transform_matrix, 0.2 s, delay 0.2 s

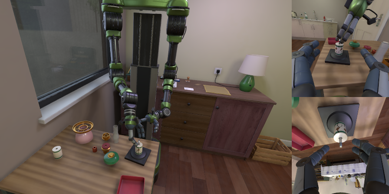R 552 80 878, 9 41 -91, -98 21 0, 57, tips 0 -37 145, 12 37 147, -12 37 147. L 426 106 875, 98 -18 0, -18 -98 0, 105, tips 0 62 146, 12 -61 147, -12 -61 147. Base. Camera 1175 179 1420, -91 -11 -41, -14 99 6
right matrix: -0.190 -0.978 0.088 0.552 -0.888 0.209 0.409 0.080 -0.418 0.000 -0.908 0.878; gripper: 0.057; thumb: 0.000 -0.037 0.145; index: 0.012 0.037 0.147; middle: -0.012 0.037 0.147
left matrix: 0.001 -0.183 0.983 0.426 0.001 -0.983 -0.183 0.106 1.000 0.002 -0.001 0.875; gripper: 0.105; thumb: 0.000 0.062 0.146; index: 0.012 -0.061 0.147; middle: -0.012 -0.061 0.147
base: 0.000 0.000 0.000

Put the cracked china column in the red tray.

right matrix: -0.190 -0.978 0.089 0.552 -0.888 0.210 0.409 0.080 -0.419 -0.002 -0.908 0.836; gripper: 0.043; thumb: 0.000 -0.029 0.145; index: 0.012 0.029 0.147; middle: -0.012 0.029 0.147
left matrix: 0.001 -0.183 0.983 0.426 0.001 -0.983 -0.183 0.106 1.000 0.001 -0.001 0.875; thumb: 0.000 0.061 0.145
